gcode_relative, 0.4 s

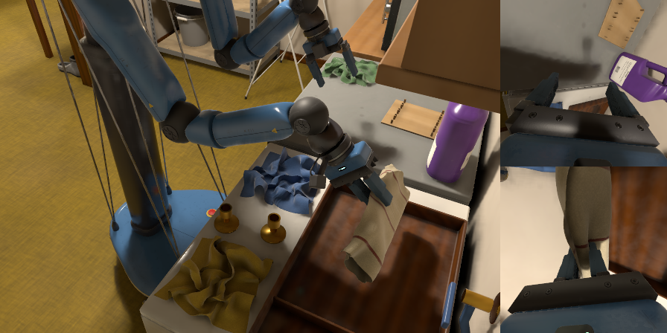R 737 -205 1002, 74 0 -67, -67 0 -74, 23. L 514 191 1021, 53 0 -85, 85 9 53, 90. Base. Camera 770 -835 1610, -34 66 -67, 89 46 0

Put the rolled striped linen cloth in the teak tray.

T1 G91 G1 X40.1 Y-15.3 Z-8.3 A0.0 B0.0 C0.0 S15.4
